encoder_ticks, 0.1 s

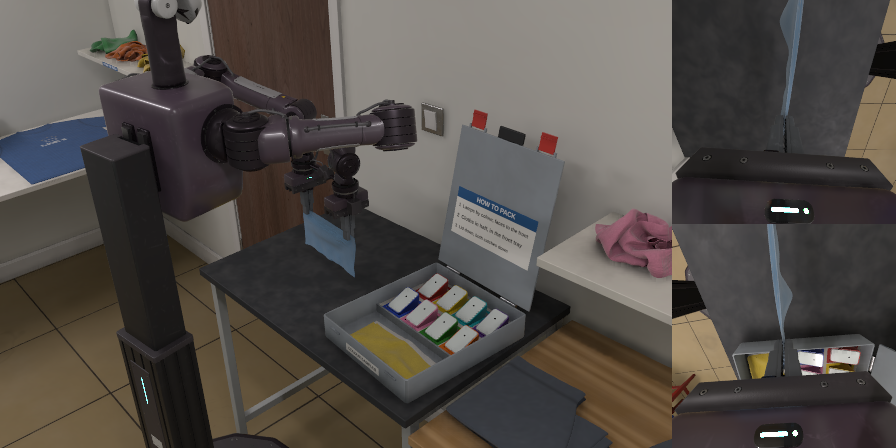R joints 91 42 -112 111 -70 -7 79, 411 -164 211, 0 -1 -100, 98 -20 0, 2. L joints 88 15 -108 90 -72 -2 64, 454 31 209, 0 -1 -100, -98 20 0, 2. Torso joints 900. Base. Camera -779 -1306 1137, 62 62 -48, 68 -73 -6
3083,2526,771,3310,1254,1968,2950,2,3051,2224,823,3077,1232,2026,2772,2,900,0,0,2048

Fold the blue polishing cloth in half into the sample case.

3084,2533,770,3314,1256,1967,2946,3,3051,2218,823,3076,1229,2025,2776,3,900,-5,-25,2048
